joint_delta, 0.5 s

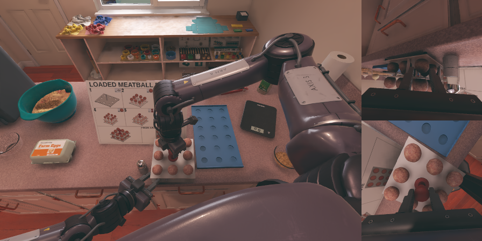R joints 90 34 -108 112 -73 -7 64, 397 -114 117, 0 0 -100, -98 -22 0, 32. L joints 57 49 -122 118 19 -23 51, 348 -7 52, 43 -69 -58, 85 53 0, 34. Torso joints 903. Base. Head -23 53. Camera 124 -29 692, 55 -24 -80, -40 -92 0

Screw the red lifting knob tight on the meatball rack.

R499502504502496500530468 L499500499501502500498499 B500500500
